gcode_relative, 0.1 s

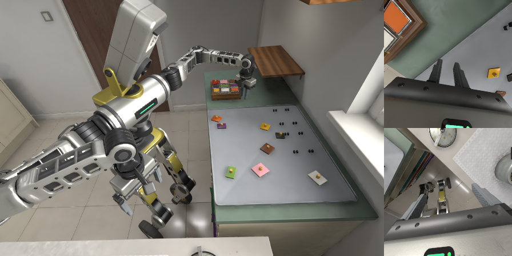R 320 -244 243, 0 0 -100, 0 -100 0, 110. L 280 560 97, 0 0 -100, 95 -30 0, 28. Base. Camera 634 -375 753, -47 57 -67, 82 57 -8

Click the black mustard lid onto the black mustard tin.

T2 G91 G1 X27.1 Y-13.0 Z-1.2 A0.1 B0.2 C-1.3 S27.7
